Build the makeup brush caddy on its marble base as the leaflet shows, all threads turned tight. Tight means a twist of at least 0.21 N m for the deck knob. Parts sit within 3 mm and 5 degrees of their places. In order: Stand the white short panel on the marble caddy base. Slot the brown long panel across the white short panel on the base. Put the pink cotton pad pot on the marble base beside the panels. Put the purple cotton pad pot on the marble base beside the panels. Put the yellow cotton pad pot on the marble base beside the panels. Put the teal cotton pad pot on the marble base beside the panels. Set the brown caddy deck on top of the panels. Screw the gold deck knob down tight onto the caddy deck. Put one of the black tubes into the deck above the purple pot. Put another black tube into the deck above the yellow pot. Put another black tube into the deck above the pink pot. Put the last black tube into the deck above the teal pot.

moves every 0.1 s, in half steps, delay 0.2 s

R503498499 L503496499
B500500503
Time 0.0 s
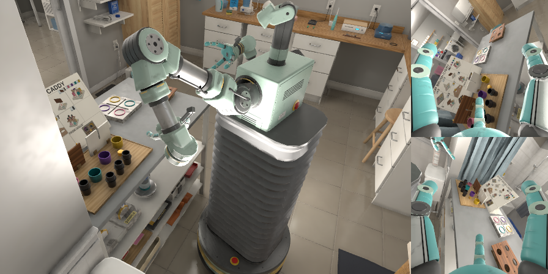C538 R516637569427510432432502573142t500418647i571541647m429541647e591693605 L471641457470521593593529524142t500582647i571459647m429459647e465571432

B501499512
L504498500 B502497524
B504496535
B505495545
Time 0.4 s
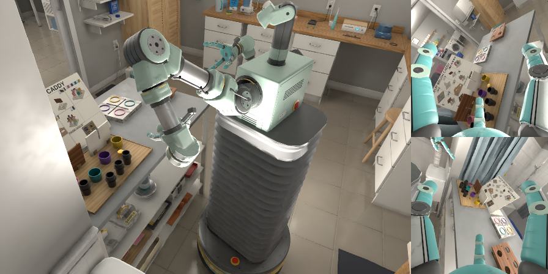C538 R513637567430511430429502571142t500418647i571541647m429541647e587693606 L473641454466521592592529527142t500582647i571459647m429459647e467571429

B506494555
B506493563
B507493570
B508493575
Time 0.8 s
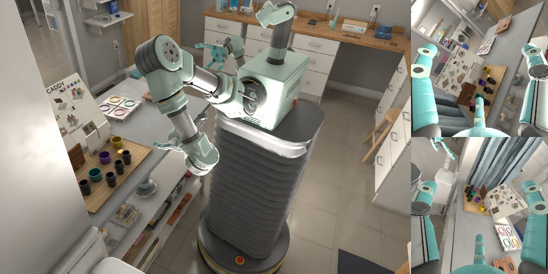C538 R502637560442511419419502559142t500418647i571541647m429541647e569693610 L481641442452521585586529541142t500582647i571459647m429459647e479571416

B508492578
B508492578
B508492578
B508492575
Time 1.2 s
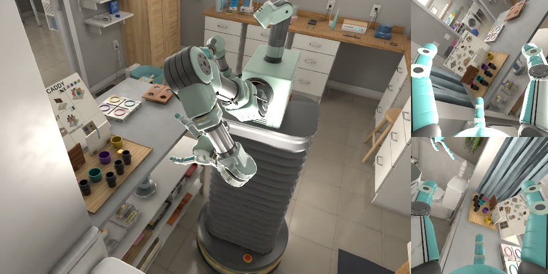C538 R490637547462511408408502539142t500418647i571541647m429541647e543693611 L495642427434521572575529560142t500582647i571459647m429459647e500571401

B507492571
B506493565
B506494557
B505495548
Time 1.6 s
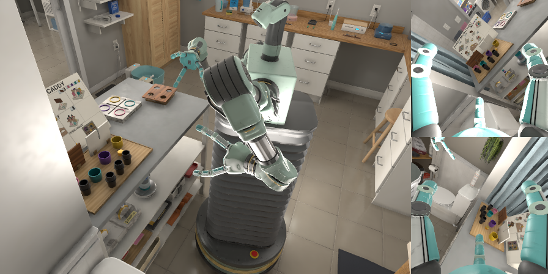C538 R481637532482511402402502518142t500418647i571541647m429541647e519693606 L512641416420521556560529574142t500582647i571459647m429459647e522571392

B504496538
B502498526
B501499514
hold
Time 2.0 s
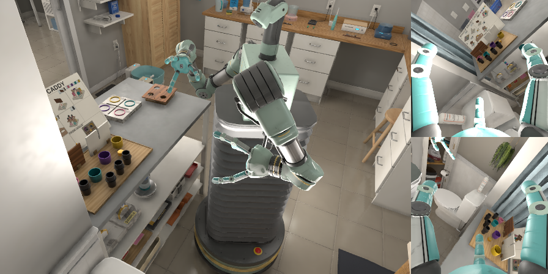C538 R477637523494511401400502506142t500418647i571541647m429541647e507693601 L522641412414521547551529581142t500582647i571459647m429459647e535571389

B500499502
B500499503
B501499505
B501500506
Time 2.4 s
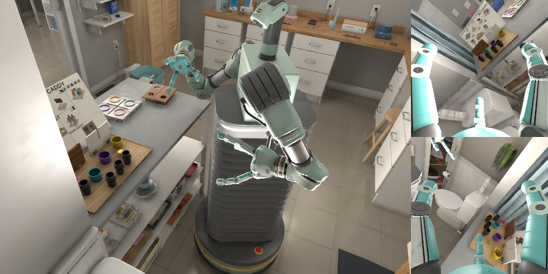C538 R477637522495511401400502505142t500418647i571541647m429541647e506693600 L523641411413521545550529582142t500582647i571459647m429459647e536571389

R501498503 B501500508
B501499509
B501498511
B501498512
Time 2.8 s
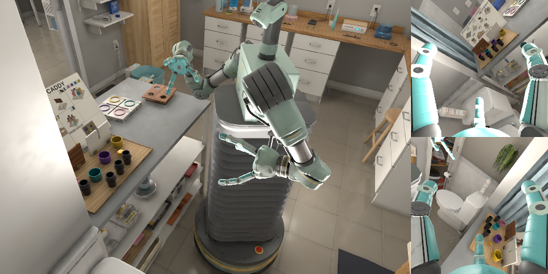C538 R476637520497511401400502503142t500418647i571541647m429541647e503693599 L525642410412521544548529583142t500582647i571459647m429459647e538571388

B501499514
B501499515
B502498516
B502498516
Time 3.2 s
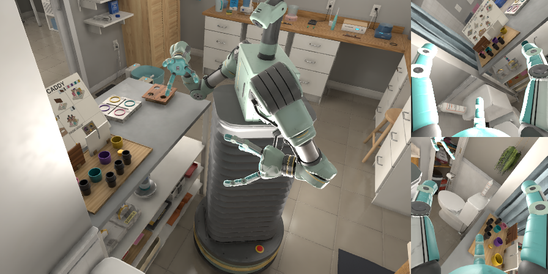C538 R476637518501510401400502499142t500418647i571541647m429541647e499693597 L529641409411521540545529585142t500582647i571459647m429459647e543571388

B502498517
B502498517
B502498517
B501498518
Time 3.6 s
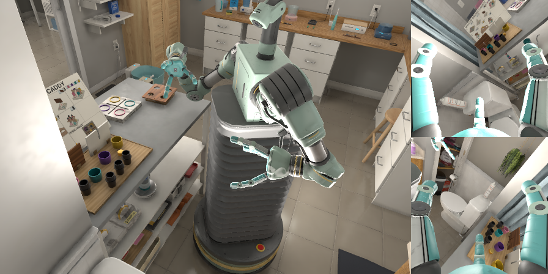C538 R474637513506511401400502494142t500418647i571541647m429541647e494693594 L533641408409521535540529587142t500582647i571459647m429459647e548571387

B501498518
B502498517
B502498517
B502499517
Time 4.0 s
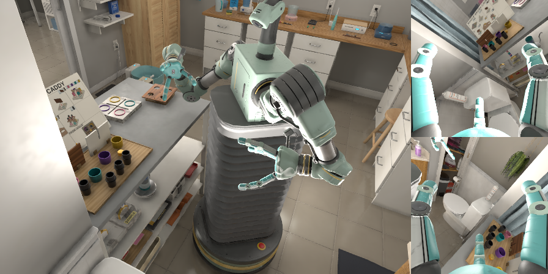C538 R474637509512511401401502488142t500418647i571541647m429541647e489693591 L539641407407521530535529589142t500582647i571459647m429459647e554571387

B501499516
B501498514
B501498514
B501499513
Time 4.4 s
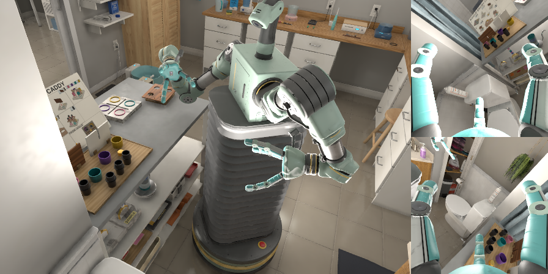C538 R473637505516511402401502484142t500418647i571541647m429541647e485693588 L542642406406521526531529590142t500582647i571459647m429459647e560571387

B501499511
B501499509
B501499509
B501499507
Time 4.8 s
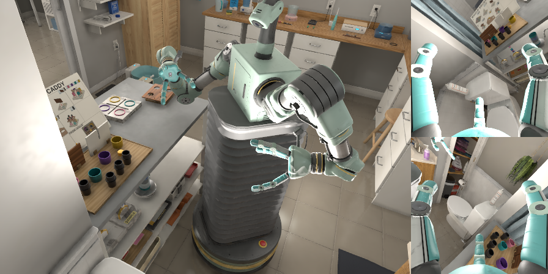C538 R473637502520511403402502480142t500418647i571541647m429541647e482693585 L546641406405521522528529592142t500582647i571459647m429459647e564571388

B501499505
B500500503
hold
B500500501
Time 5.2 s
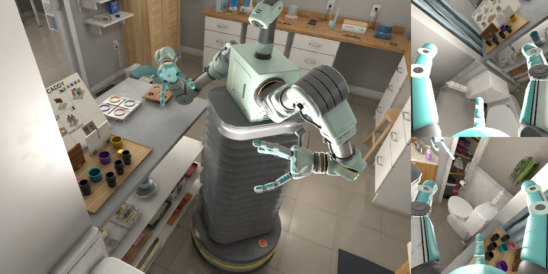C538 R473637501521511403402502479142t500418647i571541647m429541647e480693584 L547641406405521521527529592142t500582647i571459647m429459647e565571388

hold
B500500501
B500500502
B501499503
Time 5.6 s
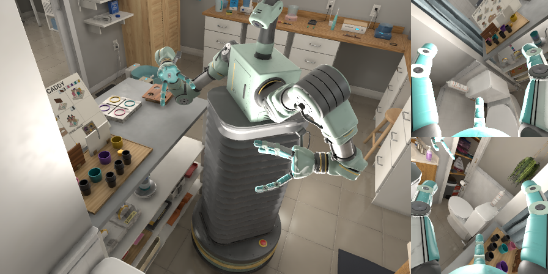C538 R473637501522511403402502479142t500418647i571541647m429541647e480693584 L547641406404521521526529592142t500582647i571459647m429459647e566571388

B501499503
B500500503
B500500504
B500499505
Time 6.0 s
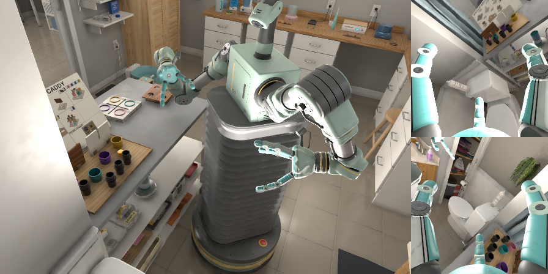C538 R473637500522510403403502478142t500418647i571541647m429541647e479693583 L548641406404521520526529592142t500582647i571459647m429459647e567571388

B501499506
B501500506
B501500506
B500499506
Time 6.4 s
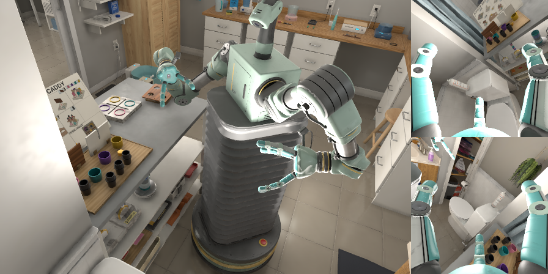C538 R473637499524510404403502476142t500418647i571541647m429541647e478693582 L550641406404521518524529593142t500582647i571459647m429459647e568571388

B500499507
L503496504 B501499507
B501499508
B501499508
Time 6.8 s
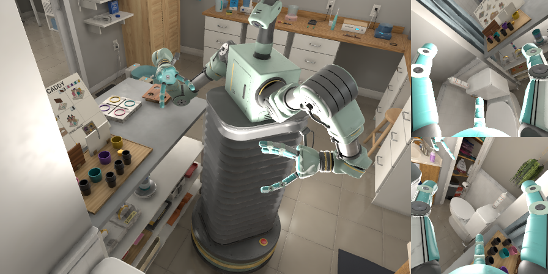C538 R473637497526511404403502474142t500418647i571541647m429541647e476693581 L552641406404521516522529593142t500582647i571459647m429459647e571571388

B501499508
B501499508
B501499509
B501499509
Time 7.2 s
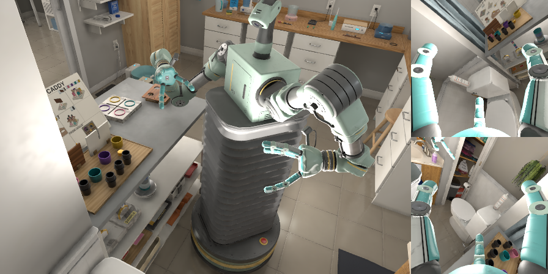C538 R473637495528511405404502472142t500418647i571541647m429541647e474693579 L553641406403521514520529594142t500582647i571459647m429459647e573571389

B500499509
B500499509
B501499509
B501499509
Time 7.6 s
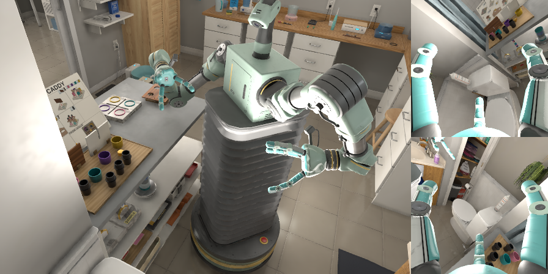C538 R473637493531511405405502469142t500418647i571541647m429541647e472693577 L556641406403521512517529594142t500582647i571459647m429459647e576571390

B501499509
B501499509
B501499509
B501499509
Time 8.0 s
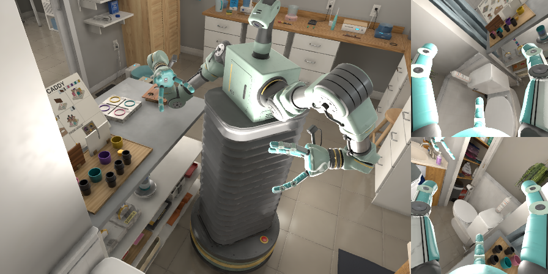C538 R473637491533511406406502467142t500418647i571541647m429541647e470693574 L558641406403521509515529595142t500582647i571459647m429459647e579571390

B501499508
B501499508
B501499508
B500500507
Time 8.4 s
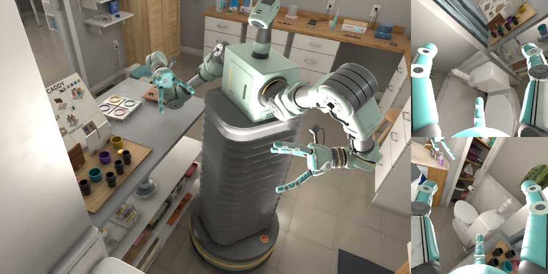C538 R474637489536511407407502464142t500418647i571541647m429541647e468693572 L561641406402521506512529595142t500582647i571459647m429459647e582571391

B500500507
B501499507
B501499506
B500499505
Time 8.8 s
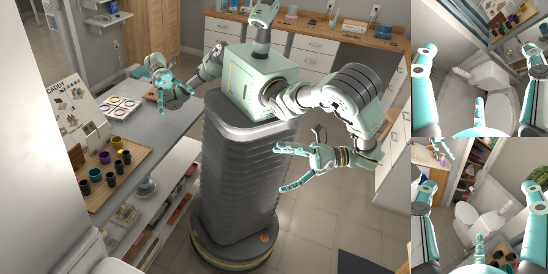C538 R474637487538511408407502462142t500418647i571541647m429541647e466693570 L563641406402521504510529595142t500582647i571459647m429459647e584571391

B500500505
B501500505
B501500504
B500499504
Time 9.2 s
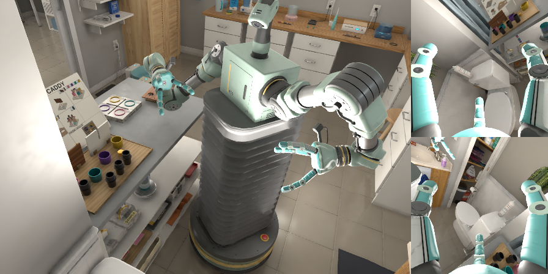C538 R474637486539510409408502461142t500418647i571541647m429541647e465693569 L564641406402521503509529595142t500582647i571459647m429459647e586571392

B500499503
B500500502
B500500502
hold
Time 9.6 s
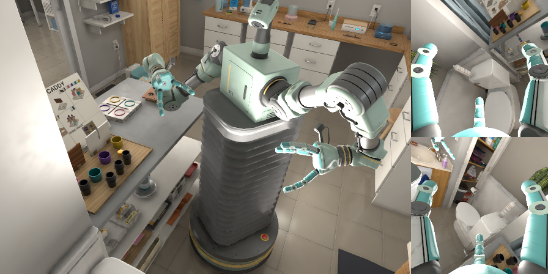C538 R474637485540510409408502460142t500418647i571541647m429541647e465693568 L565641407402521502508529595142t500582647i571459647m429459647e587571392

hold
B501499505
B502498518
B504496536
